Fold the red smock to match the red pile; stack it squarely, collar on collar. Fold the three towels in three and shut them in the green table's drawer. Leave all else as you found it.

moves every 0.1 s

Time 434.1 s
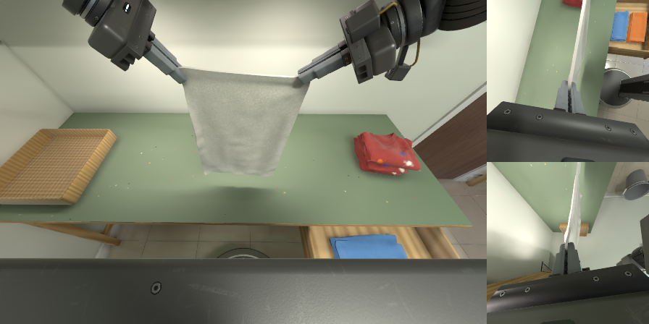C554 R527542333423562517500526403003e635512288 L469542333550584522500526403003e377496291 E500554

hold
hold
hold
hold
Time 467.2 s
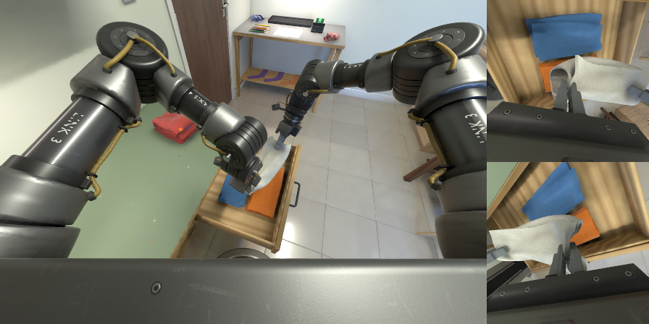C554 R534632362474594477554534577009e584536329 L506632323514594532558466574005e451535330 E500554

R497510496500491500500e491509503 L509511487499492499500e525507495
R497510496500491500500e491509503 L509511488500492499500e524507495
R498511496500491499500 L509511489500492500500
R498511496500492499500 L508511490500492500500
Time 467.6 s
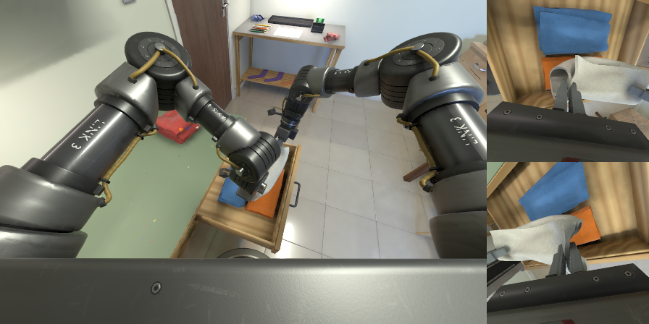C554 R534636360477594474545534582009e581539330 L509636318511594533550466580005e461538328 E500554

R499512496500493500500 L507512491499493500500
R499512497500495500500 L506512492500495499500
R500513498500496500500 L506512494500496499500
R500512498500496499500 L505512495500496499500
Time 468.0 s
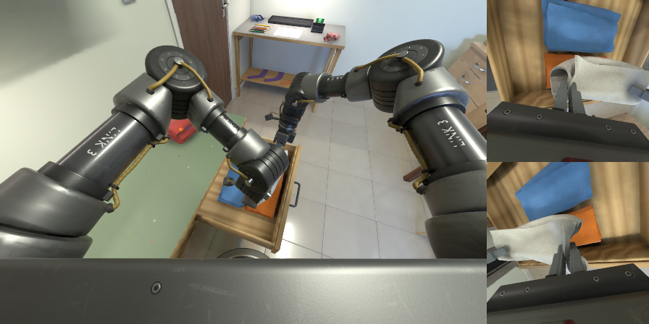C554 R533641359479594472540534585009e578542331 L512641316510594534544466583005e467543326 E500554

R500512498500496499500e495512502 L505512496499496499500
R500512498500496500500e497514501 L505513496
R501513498500497500500 L505513496500497500500
R501513498500497500500 L505513496500496500500
